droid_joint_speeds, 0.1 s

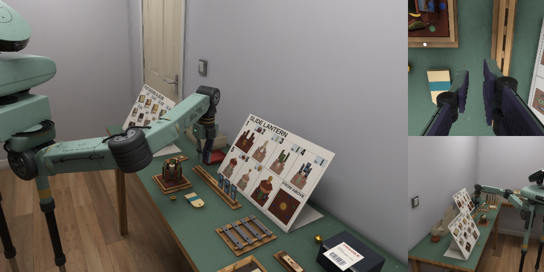R joints 16 105 -80 82 -76 102 -60, 723 256 956, 0 0 -100, 78 63 0, 16. Torso joints 598. Base. Camera 829 -654 1438, -11 91 -39, 99 15 6

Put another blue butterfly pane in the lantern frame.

[-0.21, -0.04, -0.13, -0.72, -0.16, 0.02, -0.54, 0.87, 0.000, 0.000, 0.000, 0.00]
